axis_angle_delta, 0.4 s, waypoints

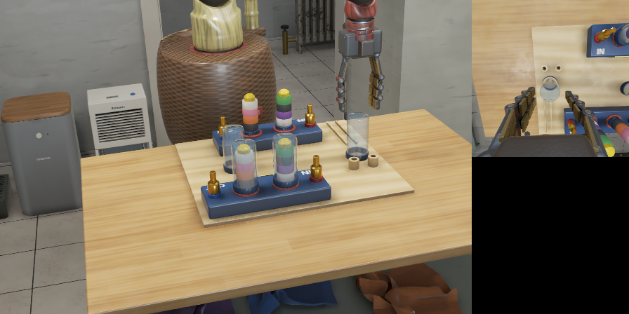R 682 -85 158, 1 -1 -100, -42 -91 0, 68. Base. Camera 1724 -1244 769, -72 54 -44, 62 78 -6

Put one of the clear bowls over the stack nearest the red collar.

position: -0.1 0.2 -7.2; rotation: -0.07 -0.64 -0.77 0.1
base: 0.0 0.0 0.0
